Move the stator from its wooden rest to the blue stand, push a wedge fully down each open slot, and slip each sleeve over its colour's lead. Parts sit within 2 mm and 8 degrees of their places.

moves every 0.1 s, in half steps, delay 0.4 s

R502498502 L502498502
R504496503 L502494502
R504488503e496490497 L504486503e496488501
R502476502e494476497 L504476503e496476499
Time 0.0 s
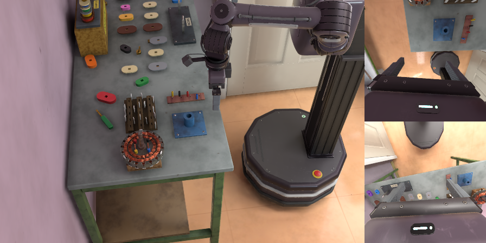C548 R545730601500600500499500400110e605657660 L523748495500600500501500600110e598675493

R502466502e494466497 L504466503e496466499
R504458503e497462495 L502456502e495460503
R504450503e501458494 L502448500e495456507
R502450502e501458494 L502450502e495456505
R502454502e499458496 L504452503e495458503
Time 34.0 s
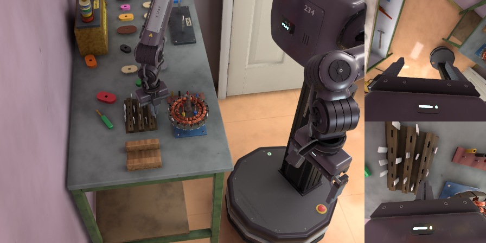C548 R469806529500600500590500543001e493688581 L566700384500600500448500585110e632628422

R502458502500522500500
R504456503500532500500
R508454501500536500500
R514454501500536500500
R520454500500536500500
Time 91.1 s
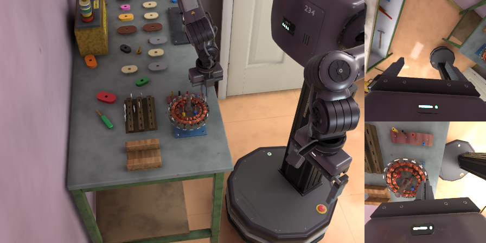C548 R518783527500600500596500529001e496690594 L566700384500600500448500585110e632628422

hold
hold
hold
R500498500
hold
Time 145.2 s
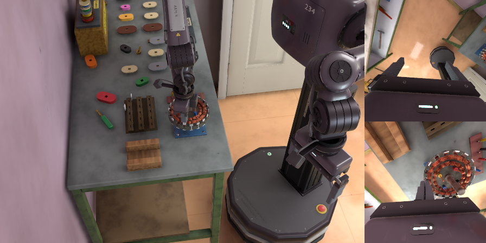C548 R498788503500600500523500597001e492682568 L566700384500600500448500585110e632627422

R502514502
hold
hold
R501506504
hold
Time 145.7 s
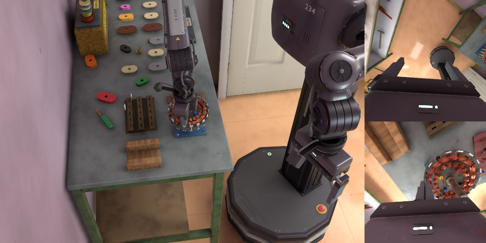C548 R497791503500600500524500597001e492684566 L566700384500600500448500585110e632627422

R501506504500500500510
R501504504500500500509
hold
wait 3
R502490502
R502476502
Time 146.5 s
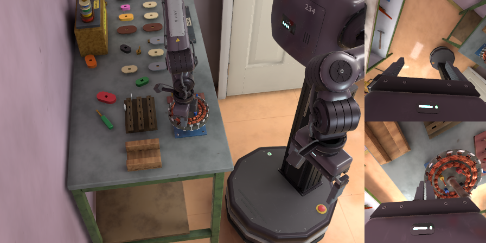C548 R497792503500600500524500597011e492684566 L566700384500600500448500585110e632627422

R500474498
R497488493
R497502493
R499508496
R500512500
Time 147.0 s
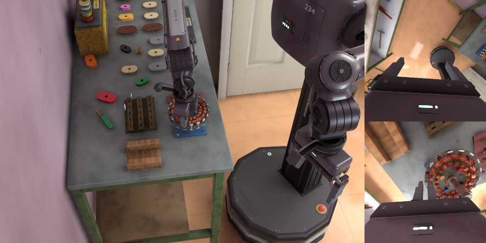C548 R497790503500600500524500597010e492683567 L566700384500600500448500585110e632627422

R502516502
R502522502
R500524500
R500520502
R502514502
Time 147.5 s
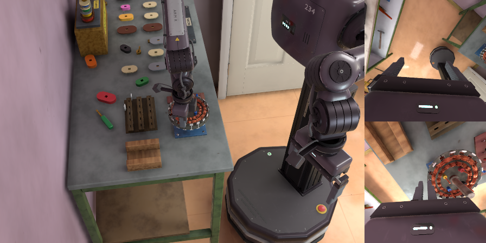C548 R497790501500600500524500597010e492683565 L566700384500600500448500585110e632627422

R503504507
R503490509
R494474513500508500500
R483466517500522500500
R469470525500530500500e498486522
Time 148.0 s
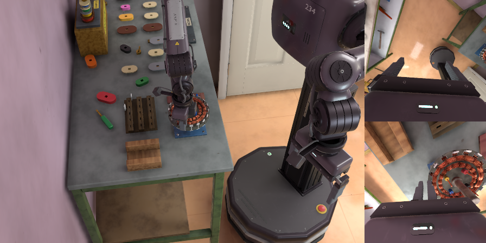C548 R496793500500600500524500597010e492685564 L566700384500600500448500585110e632627422

R457484533500534500500e499488526
R450494538500536500500
R449498537500536500500
R450498538500534500500
R450498538500534500500
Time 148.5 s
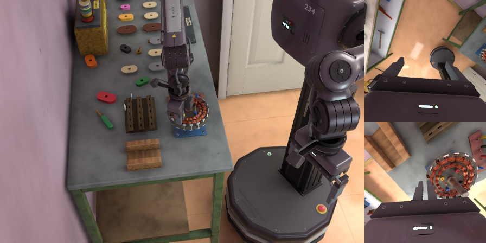C548 R491786504500600500540500592010e492682570 L566700384500600500448500585110e632627422

R452502538500536500500
R452506538500536500500
R452508538500534500500
R450512538500534502500
R453516536500534502500
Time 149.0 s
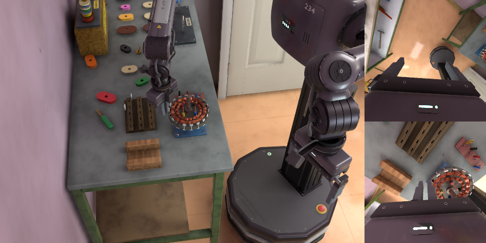C548 R478786513500600500566500575010e492682577 L566700384500600500448500585110e632627422

R453516536500536500500
R453514534500536500500
R453516534500534500500
R453516536500534502500e498508489
R453516536500536502500
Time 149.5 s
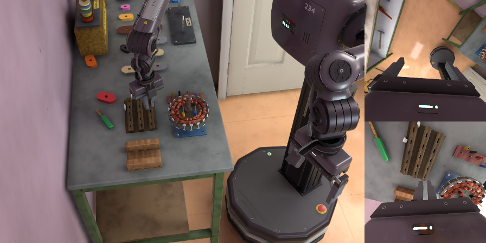C548 R463790524500600500589500545010e493686583 L566700384500600500448500585110e633627422

R453514534500536502500
R455516535500534500500
R460520531500532500500
R469528525500530500500
R481530517500524502500
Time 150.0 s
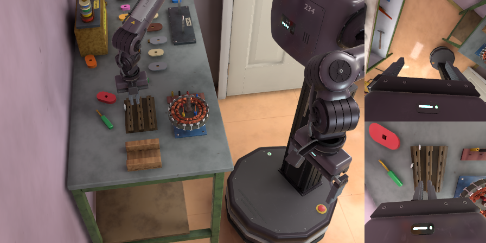C548 R449794534500600500599500512010e493689582 L566700384500600500448500585110e632627422

R492524509500516502500
R499514504
R502504500500502500500
hold
hold
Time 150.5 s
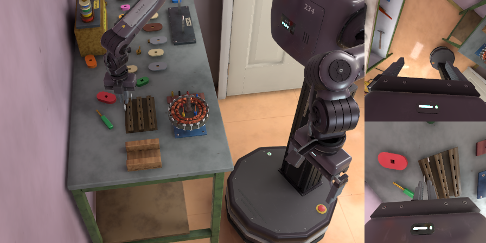C548 R440801540500600500599500486010e493694578 L566700384500600500448500585110e632627422

R502498502
hold
R504502501
R506508501
R504512501
R502512500
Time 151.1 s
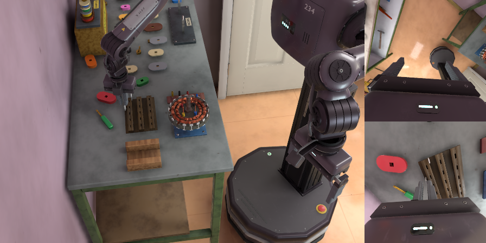C548 R439803540500600500598500483010e494696576 L566700384500600500448500585110e633627422

R504508501
hold
hold
R502498502500500500490
hold
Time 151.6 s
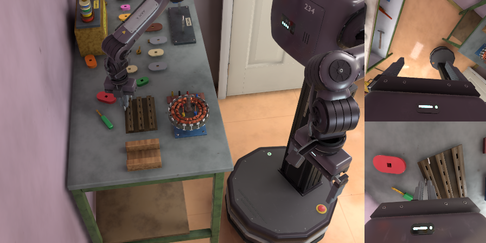C548 R440806540500600500598500483010e494698575 L566700384500600500448500585110e632627422

hold
hold
hold
hold
R504496501
R504484501
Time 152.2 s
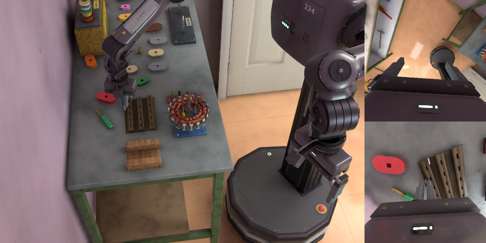C548 R440806540500600500598500483002e494698575 L566700384500600500448500585110e632627422

R504468503500496502500
R506448501500484500500
R513434494500474500500
R534442480500468500500
R555458467500464500500e499466516
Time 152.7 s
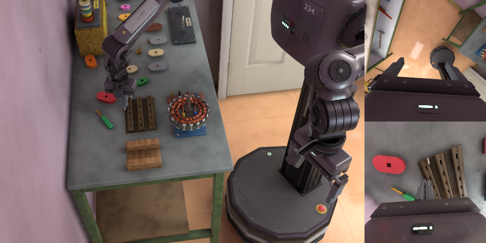C548 R440805540500600500598500483001e494697575 L566700384500600500448500585110e632627422

R564470459500462500500
R567476457500462500500
R569478458500462498500
R567476457500464498500
R567476457500464500500
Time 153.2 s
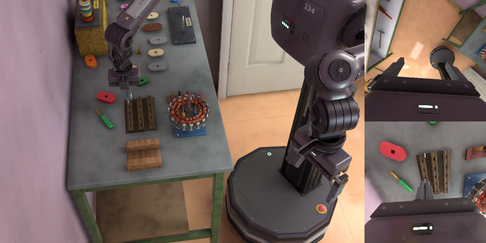C548 R449790535499600500599501512001e493686584 L566700384500600500448500585110e632627422

R569478458500462500500
R569478458500462500500
R567482457500464500500e495490473
R569490456500464498500e495490462
R569496456500464498500e493496458
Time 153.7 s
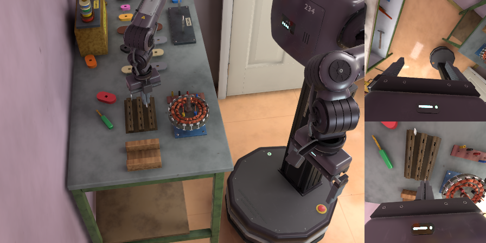C548 R467784522499600500589500546001e493683584 L566700384500600500448500585110e632627422

R562506460498466500500e495502462
R550516468498470500500
R532520481500480500500
R515520495500488500500
R504512501
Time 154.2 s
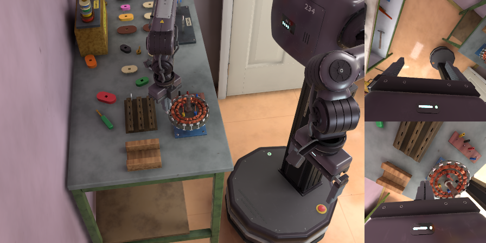C548 R484781511500600501569500572001e492681577 L566700384500600500448500585110e632627422

hold
hold
hold
R502504502
R502508502
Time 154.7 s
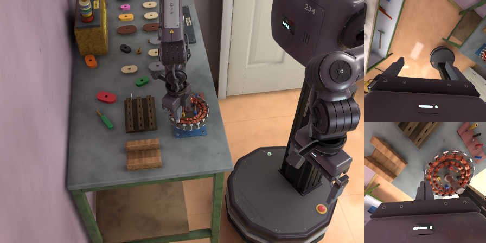C548 R492786506500600500556500583001e492683572 L566700384500600500448500585110e632627422

R502510502
R502512502
R500514502
R500514500
R500516500
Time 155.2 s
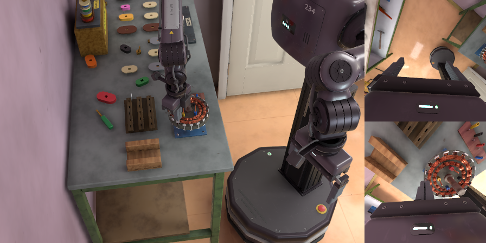C548 R492787506500600500556500583001e492683571 L566700384500600500448500585110e632627422

R502518502
hold
R501508504
hold
hold
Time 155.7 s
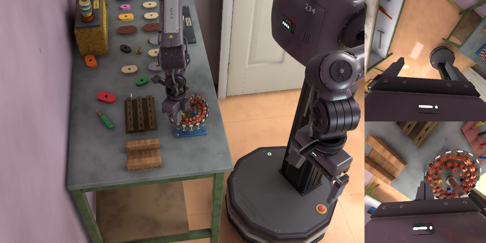C548 R491791505500600500556500583001e492685570 L566700384500600500448500585110e632627422

R501504504500500500510
R501504504500500500509
hold
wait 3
R500496502
R500484502
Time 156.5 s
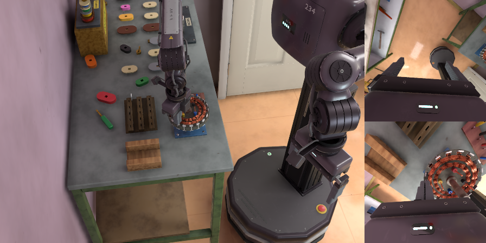C548 R492792505500600500556500583008e492686570 L566700384500600500448500585110e632627422

R500472500
R498480498
R497496493
R497506495
R500512500
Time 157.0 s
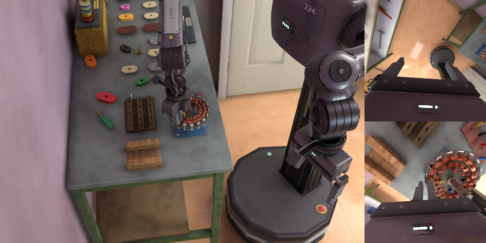C548 R491790505500600500556500583010e492685570 L566700384500600500448500585110e632627422

R500514502
R500518502
R502522502
R502522502
R500516502
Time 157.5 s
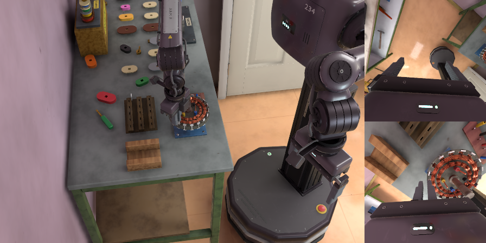C548 R490790504500600500556500583010e492685569 L566700384500600500448500585110e632627422

hold
R503496507
R500480510500502500500
R481468527500514500500
R463466546500526500500e500480543
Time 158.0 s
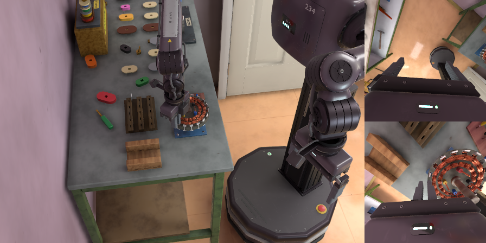C548 R490793503500600500556500583010e492687568 L566700384500600500448500585110e632627422

R450476562500532500500e503484551
R442490571500534500500e505494552
R438502572500534500500e508502548
R438508572500534500500e507504540
R438516572500534500500e508506534
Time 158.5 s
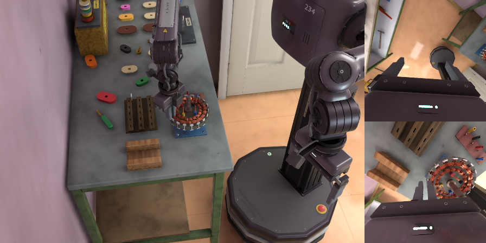C548 R484786510500600500566500575010e492684574 L566700384500600500448500585110e632627422

R440522573500536500500e507510528
R441524569500536500500
R441524571500534502500
R442524571500534502500
R443524567500534500500
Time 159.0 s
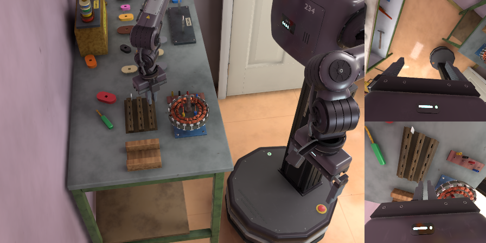C548 R467789530500600500587500549010e494683588 L566700384500600500448500585110e632627422

R449530560500532500500
R459536547500528502500
R479532529500520502500
R494524511500510500500
R500512502500504500500
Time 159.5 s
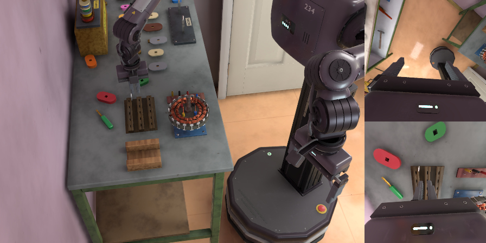C548 R450796549500600500599500517010e496688593 L566700384500600500448500585110e632627422

R502502500
hold
hold
hold
hold
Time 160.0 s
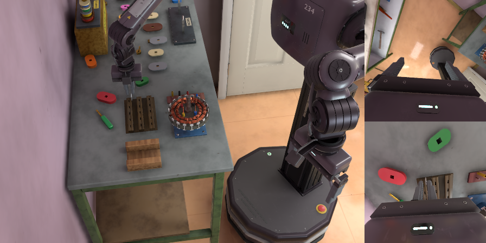C548 R445803554500600500600500504010e496692591 L566700384500600500448500585110e632627422

hold
R504498499
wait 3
R502506500
R504512501
R504512501
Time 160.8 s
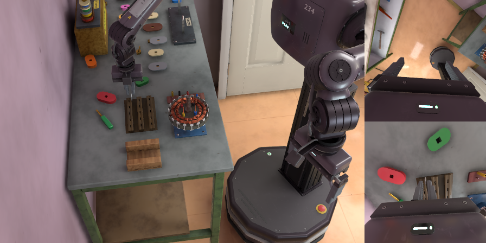C548 R445803554500600500600500504010e496692591 L566700384500600500448500585110e632627422

R502510500
hold
hold
R502498500502500500490
hold
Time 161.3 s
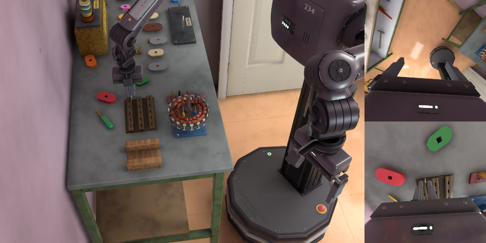C548 R445806554500600500600500504010e496694590 L566700384500600500448500585110e632627422

hold
hold
hold
hold
R504496503
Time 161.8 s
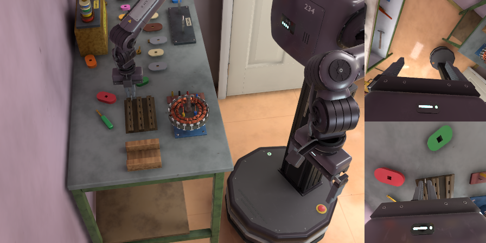C548 R445806553500600501600500504010e496694589 L566700384500600500448500585110e632627422

R504486503
R502470500e498482502
R507444493498496500500e500468512
R517426485498492500500e502462521
R539436466500492500500
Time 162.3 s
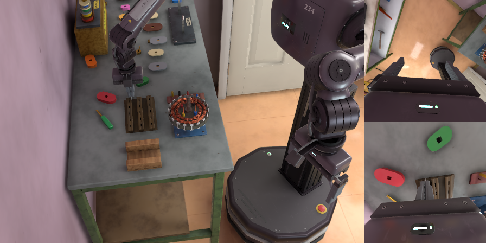C548 R446806554500600501600500504001e496694590 L566700384500600500448500585110e632627422

R561458446502490500500
R569468433500488500500
R571472434500490500500
R569472433500490500500
R569472433500488498500e489492470
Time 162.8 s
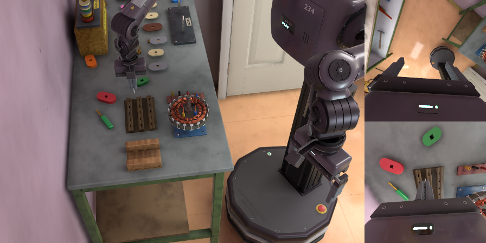C548 R452791548500600500600500509001e496686595 L566700384500600500448500585110e632627422

R569474433500488498500e488492463
R571478436500490500500e487494457
R566492439500490500500
R556510447500492500500
R536520468498494500500
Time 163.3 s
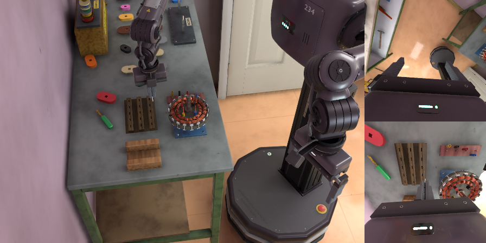C548 R472783527500600500598500522001e495683591 L566700384500600500448500585110e632627422

R514522488
R504514501
hold
hold
hold
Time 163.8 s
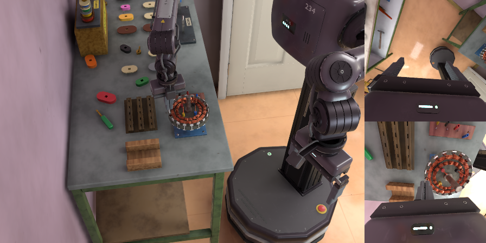C548 R484784515499600500596501528001e493685583 L566700384500600500448500585110e632627422

R500502498500498500500
R500506498500496500500
R502506500
R502504502500498500500
R502506502
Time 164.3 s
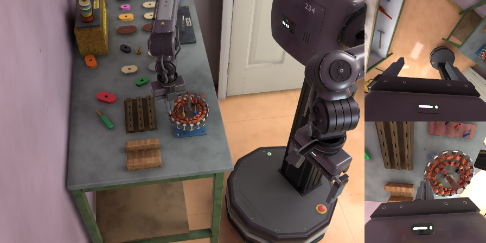C548 R485786515500600500596500528001e493686582 L566700384500600500448500585110e632627422

R500510502
R500512502
R499516504
R499518504
R499518504
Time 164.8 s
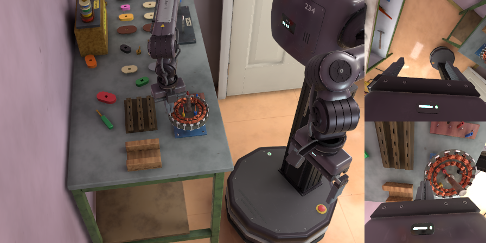C548 R485788515500600500595500530001e493686581 L566700384500600500448500585110e632627422

R499514504
hold
hold
R501506504500500500510
R501506504500500500509
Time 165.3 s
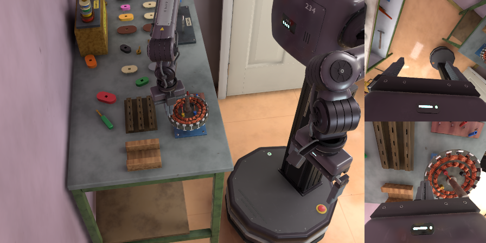C548 R484791515500600500595500530001e493688581 L566700384500600500448500585110e632627422

hold
hold
R502496502
R504482503
R502470502
R496478499
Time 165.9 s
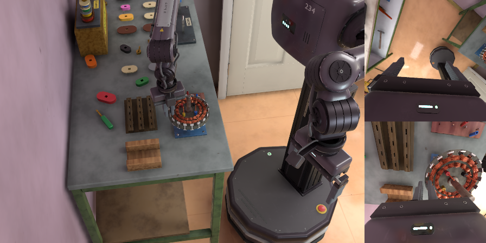C548 R484792515500600500595500530010e493689580 L566700384500600500448500585110e632627422

R492494497
R494506497
R498512500
R500514502
R502514502
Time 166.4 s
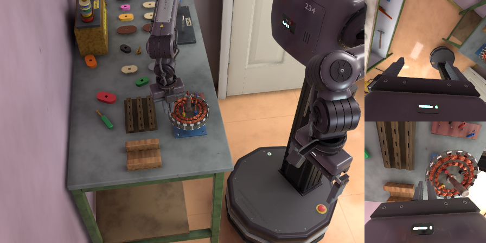C548 R483788515500600500595500530010e493687581 L566700384500600500448500585110e633627422

R501518504e498502487
R499520504
R499520504
R499520504
R501516504
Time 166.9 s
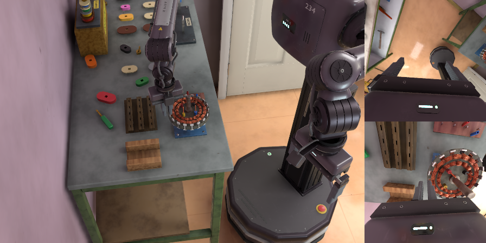C548 R482790514500600500595500530010e493688580 L567700384500600500448500585110e632627422

R503510505
R505498505
R506484509
R511468528
R517462552500500500506
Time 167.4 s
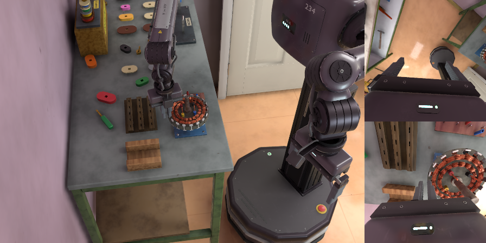C548 R482793514500600500595500530010e493688579 L566700384500600500448500585110e632627422

R528472572500498500500
R538488582
R551498580500498500500
R560500572
R565500567e530494560
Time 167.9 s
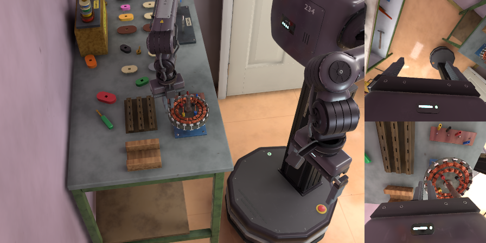C548 R484786522500600500595500530010e494686586 L566700384500600500448500585110e632627422

R568506565500498500500
R561526556
R550548548500498498500
R534564535
R520568522
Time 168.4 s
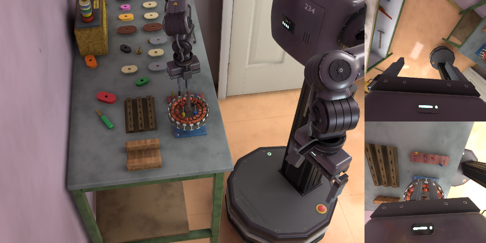C548 R500786542500600500595500532016e502684607 L566700384500600500448500585110e632627422

R510552510
R506530503500498500500
R502512500
hold
hold
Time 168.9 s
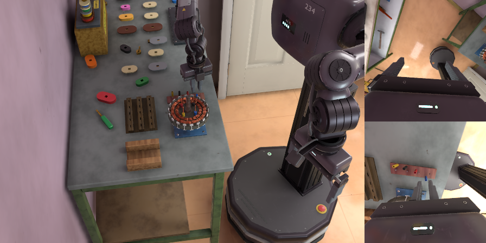C548 R510802552500600500594500533016e507689614 L566700384500600500448500585110e632627422

hold
R502506500
R502514500
R504518501
R502518500
